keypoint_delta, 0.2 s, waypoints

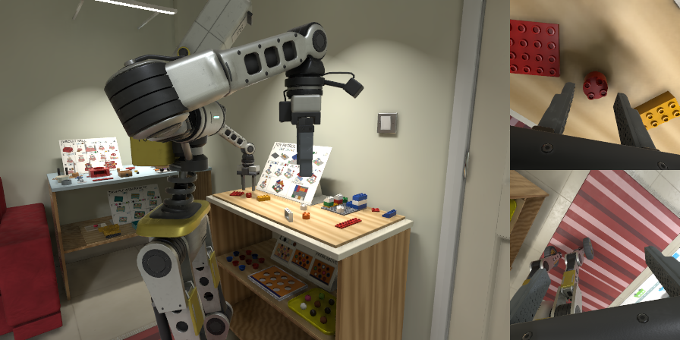R 89 92 553, 0 100 0, -10 0 -100, 110. L -40 381 1535, 0 100 -1, 91 0 -42, 46. Base. Camera 442, 0 18 98, 100 2 0

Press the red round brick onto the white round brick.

R500500500 L500502500499500501499500501 B500500500
